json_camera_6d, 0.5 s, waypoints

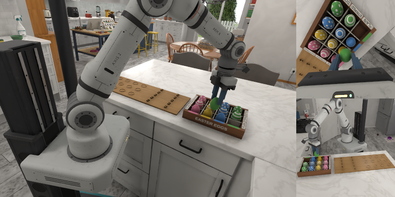R 309 5 747, -6 87 48, 23 48 -85, 36. Base. Camera 475, 6 -87 -48
{"arm": {"position": [0.309, 0.005, 0.747], "rotation": [0.972, -0.055, 0.229, 0.226, 0.484, -0.845], "gripper": 0.036}, "base": [0.000, 0.000, 0.000]}

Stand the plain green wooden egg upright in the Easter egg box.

{"arm": {"position": [0.394, 0.034, 0.706], "rotation": [0.972, -0.058, 0.226, 0.225, 0.482, -0.846], "gripper": 0.034}, "base": [0.000, 0.000, 0.000]}
